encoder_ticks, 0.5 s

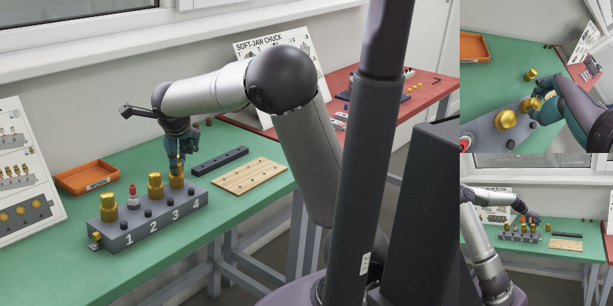R joints -68 26 -56 98 -11 44 61, 543 119 99, 0 0 -100, 81 -59 -1, 21, tips 15 28 124, 24 65 125, 6 65 125, -10 42 56, -22 42 51. Torso joints 469. Base. Camera -397 541 644, 77 -47 -44, -51 -86 2
1279,2347,1406,3169,1927,2548,2741,21,15,28,124,24,65,125,6,65,125,-10,42,56,-22,42,51,469,0,0,2048

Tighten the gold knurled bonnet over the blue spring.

1402,2632,1329,2831,2151,3121,3250,7,17,39,121,23,58,123,6,60,123,-10,42,56,-21,41,51,470,0,0,2048
